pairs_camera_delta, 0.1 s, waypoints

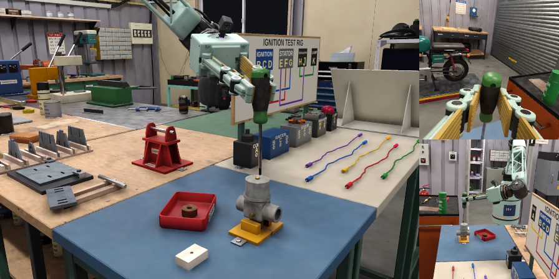R 88 -95 649, 34 52 -79, -94 10 -33, 32. Camera 359, -1 -97 -25

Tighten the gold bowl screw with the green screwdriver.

position x=-5 y=+0 z=-3 rotation rx=+1.1 ry=-17.8 rz=-3.9 grip=-32
